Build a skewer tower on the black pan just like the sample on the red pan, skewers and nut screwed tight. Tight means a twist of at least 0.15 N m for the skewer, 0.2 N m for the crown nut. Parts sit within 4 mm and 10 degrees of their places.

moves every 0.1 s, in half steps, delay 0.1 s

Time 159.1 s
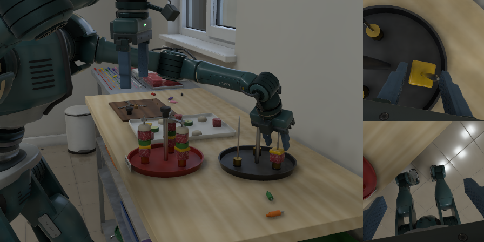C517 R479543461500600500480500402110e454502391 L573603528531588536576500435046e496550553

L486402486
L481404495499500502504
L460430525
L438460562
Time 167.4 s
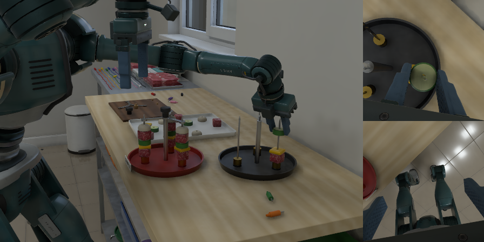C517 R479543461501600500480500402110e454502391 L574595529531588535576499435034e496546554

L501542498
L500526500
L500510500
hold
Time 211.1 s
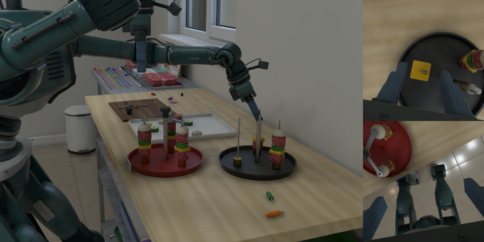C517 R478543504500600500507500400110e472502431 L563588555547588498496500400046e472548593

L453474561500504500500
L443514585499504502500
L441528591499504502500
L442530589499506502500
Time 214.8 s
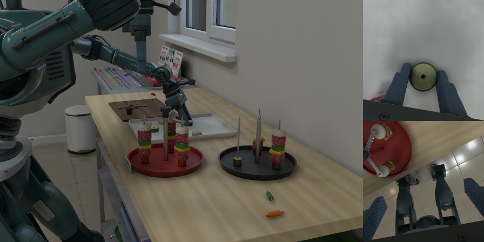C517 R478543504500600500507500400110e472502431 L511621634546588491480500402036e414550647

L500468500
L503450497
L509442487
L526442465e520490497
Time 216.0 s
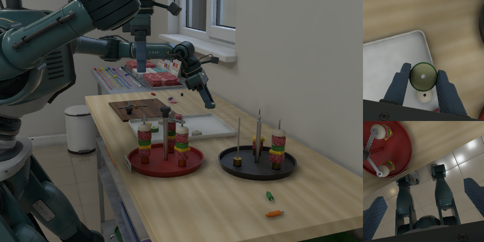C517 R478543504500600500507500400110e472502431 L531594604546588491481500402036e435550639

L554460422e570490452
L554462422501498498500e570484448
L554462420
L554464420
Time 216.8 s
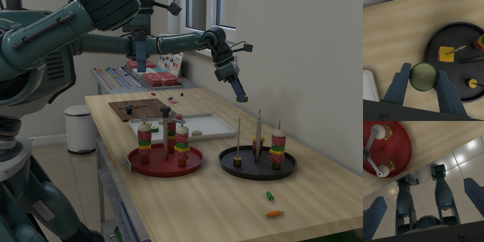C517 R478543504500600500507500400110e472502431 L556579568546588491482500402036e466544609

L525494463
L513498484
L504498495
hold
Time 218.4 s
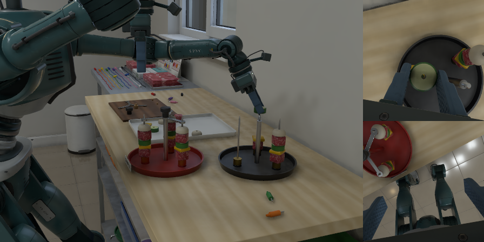C517 R478543504500600500507500400110e472502431 L565586555547588491482499402036e472545594

L501564498
L500564500
L500558500
L500542500
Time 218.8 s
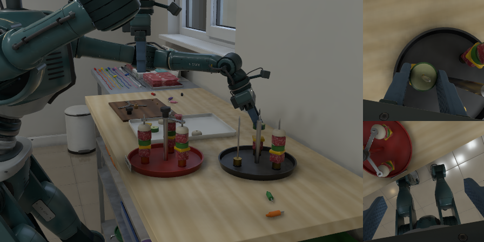C517 R478543504500600500507500400110e472502431 L565600555547588491482499402036e471551593

L498524499
L500510500
hold
hold
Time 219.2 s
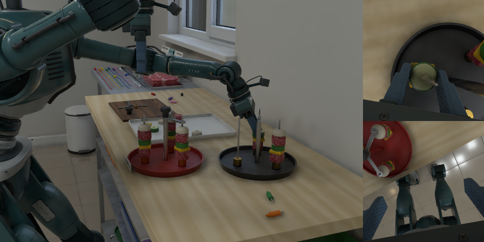C517 R478543504500600500507500400110e472502431 L565604555547588491482499402036e471553592

hold
L500498500500500500512
hold
L500500500
hold
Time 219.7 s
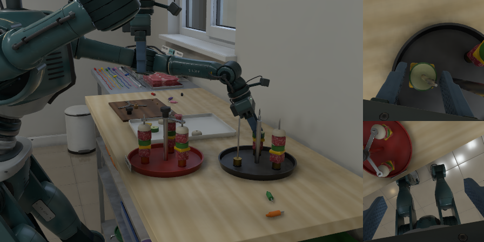C517 R478543504500600500507500400110e472502431 L565604555547588491482499402048e471553592

L498492499
L496476500
L490448503
L485420505
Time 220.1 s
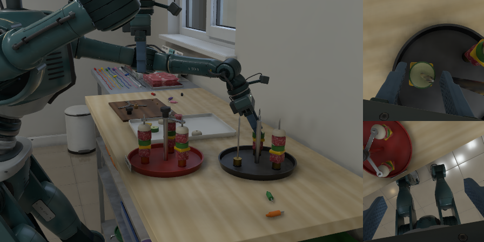C517 R478543504500600500507500400110e472502431 L564601555547588491482499402048e471553593

L477406508500502500500
L469408520500506500500
L458438542499516502496
L449484566499526502500
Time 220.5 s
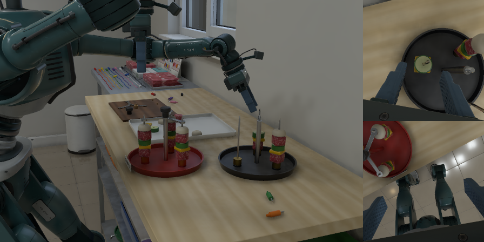C517 R478543504500600501507501400110e472502431 L559582558547587489479499402048e470546601

L444518583499532502500
L443528587499534502500
L441526587500536500500
L441526587502536501500
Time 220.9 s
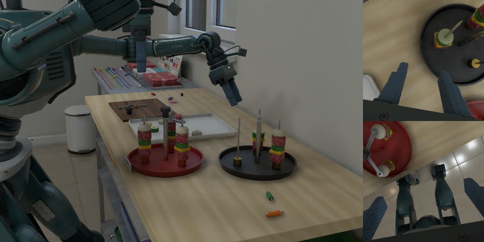C517 R478543504500600501507501400110e472502431 L547584575543588479457499410044e459548619

L441528587501534503500
L443526587499534502500
L442526589499534502500
L441524587500534500500
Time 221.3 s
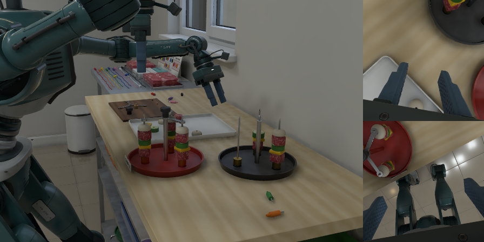C517 R478543504500600501507501400110e472502431 L534590594536588469435500424044e445550633

L441526587500534500500
L442526589499536502500
L440526588499536502500
L441524587500534500500
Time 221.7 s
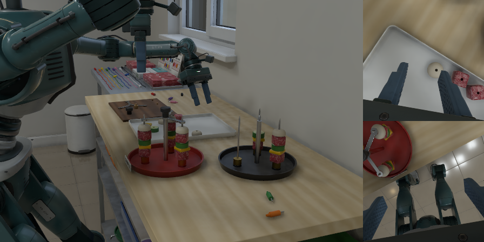C517 R478543504500600501507501400110e472502431 L522595613527588461418500443044e433550640

L440526588502534501500
L440528588502536501500
L443534585500536500500
L448540579500534500500
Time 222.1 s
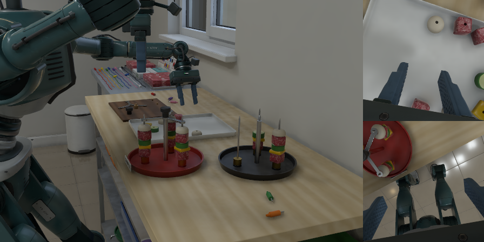C517 R478543504500600501507500400110e472502431 L509601632516588456406500466044e426550644

L457542563500528500500
L472536540501522503500
L485526522501514503500
hold
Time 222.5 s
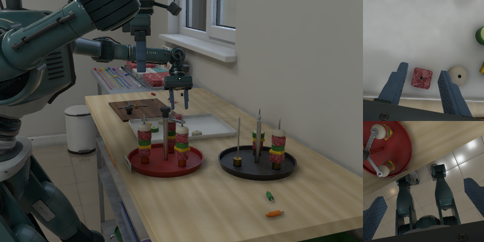C517 R478543504500600500507500400110e472502431 L501609644507588453401500484044e427552643

hold
hold
L498510499501500498500
L497522501
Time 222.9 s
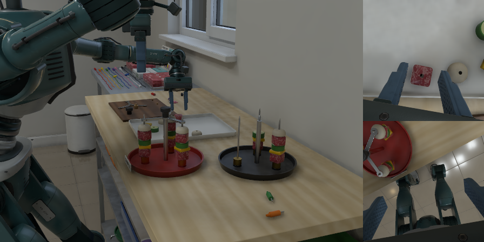C517 R478543504500600500507500400110e472502431 L500611644507588454401500485044e427552643

L497534503
L499540502
L500536500
L498524499
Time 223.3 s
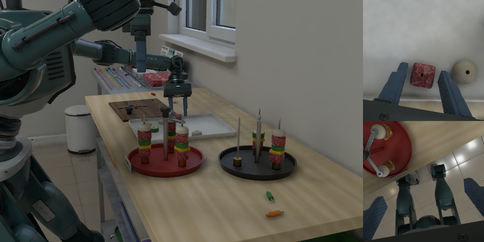C517 R478543504500600500507500400110e472502431 L500618645507588453401500485044e428554642

hold
L500502500
L502500501500500500483
hold
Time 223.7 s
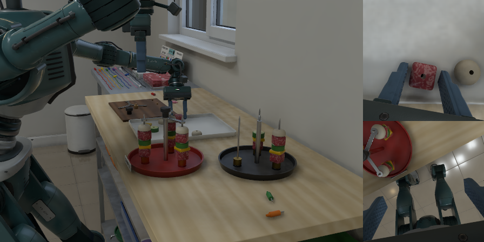C517 R478543504500600500507500400110e472502431 L500620645507588454401500485044e428556641

hold
hold
hold
hold
L500484500
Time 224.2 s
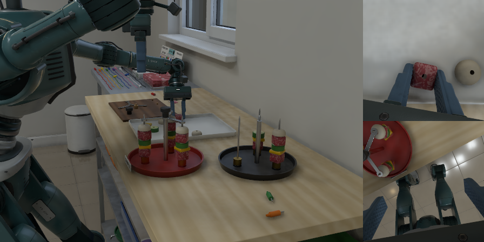C517 R478543504500600500507500400110e472502431 L500620645507588453401500485030e429556641

L501466498
L505448493500498500500
L510442485500494500500
L528446461500486500500
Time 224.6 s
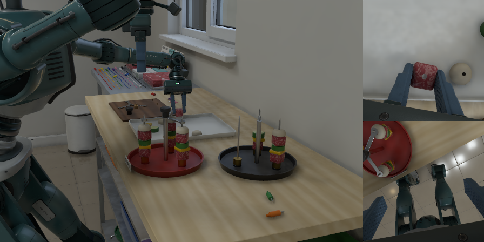C517 R478543504500600500507500400110e472502431 L501612644508588454401500484030e427553642

L544456436500478500500
L554462420500474500500
L558464417500472500500
L560466418498472499500
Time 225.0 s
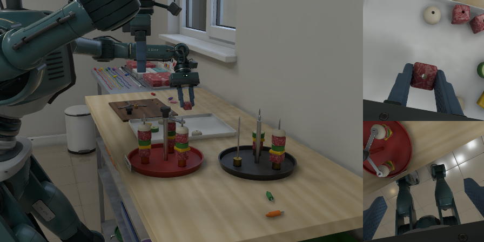C517 R478543504500600500507500400110e472502431 L512601628516589456406500466030e428551642

L560466418499472497500
L558466417500472500500
L556466417500472500500
L558466417500472500500e544490476
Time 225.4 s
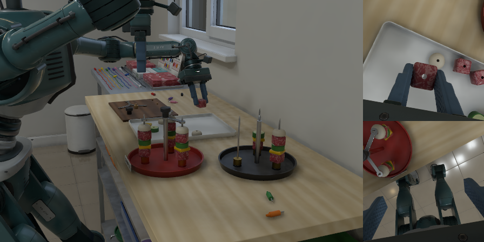C517 R478543504500600500507500400110e472502431 L523595612524588460414500449030e434551640

L557464419501472498500
L559464420501472498500
L557466419498472499500
L557466419498472499500
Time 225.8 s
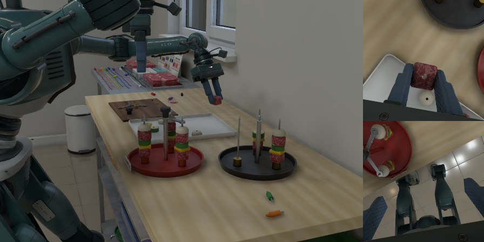C517 R478543504500600500507500400110e472502431 L535587594532588465426500433030e444549634

L557466419500472500500
L557468419500472500500
L557472419501472498500
L557478419501474498500
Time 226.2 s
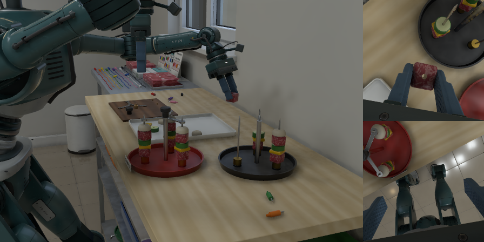C517 R478543504500600500507500400110e472502431 L547580577538588472442499419030e457546622

L553482424500476500500
L540488440500480500500
L525494463501486498500
L513498484
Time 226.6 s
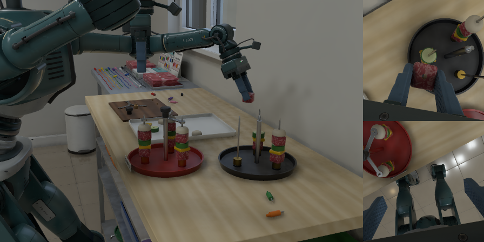C517 R478543504500600500507500400110e472502431 L557577562542588479455500410030e467543608

hold
hold
hold
L511500489
L521502480
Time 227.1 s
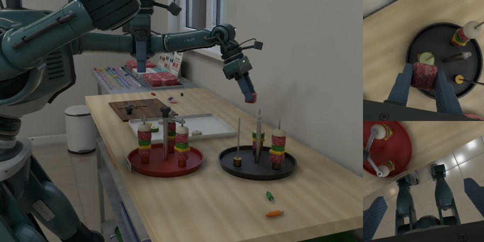C517 R478543504500600500507500400110e472502431 L558577561543588480457500410030e468542605

L529504470
L530506471
L521512480
L507518492
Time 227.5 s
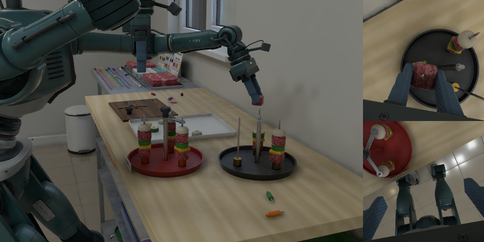C517 R478543504500600500507500400110e472502431 L564578556543588479457500410030e472541596

L503524499498500499500
L500528500
L500544500
L500558500
